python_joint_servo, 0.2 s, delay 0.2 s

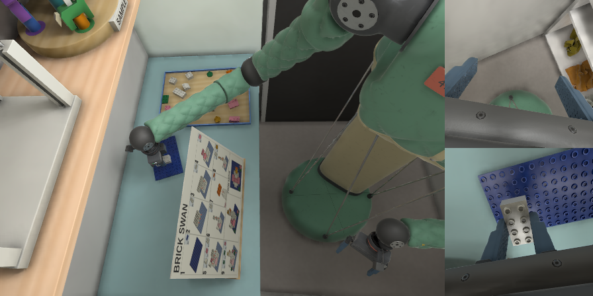R joints -9 32 20 97 33 -98 23, 516 -671 80, -1 0 -100, -59 -81 0, 30. L joints -17 36 -46 121 -16 -66 61, 362 144 -11, 50 0 -86, 0 -100 0, 110. Torso joints 916. Base. Camera 595 -147 1049, -26 -33 -91, -62 77 -11
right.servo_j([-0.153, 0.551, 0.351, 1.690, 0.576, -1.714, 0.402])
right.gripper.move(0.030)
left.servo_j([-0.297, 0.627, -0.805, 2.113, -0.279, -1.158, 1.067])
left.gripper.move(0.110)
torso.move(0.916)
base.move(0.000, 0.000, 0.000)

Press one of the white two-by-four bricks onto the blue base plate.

right.servo_j([-0.149, 0.544, 0.348, 1.677, 0.572, -1.695, 0.399])
right.gripper.move(0.001)
base.move(0.000, 0.000, 0.001)
